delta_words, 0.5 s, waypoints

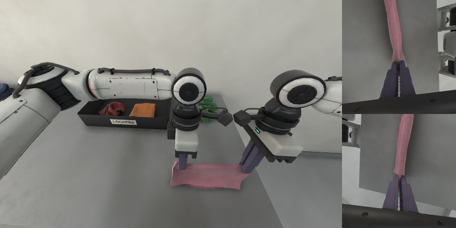R 233 369 149, -2 98 -18, 5 18 98, 5. L 35 369 159, -1 98 -18, -6 -18 -98, 5. Base. Head 6 43. Camera 474, 0 68 73, 100 0 0

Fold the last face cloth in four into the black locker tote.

R right 3 down 22 away 36 tipnear 4 close 5 L right 2 down 22 away 36 tipnear 5 close 5 B499500500 E501500
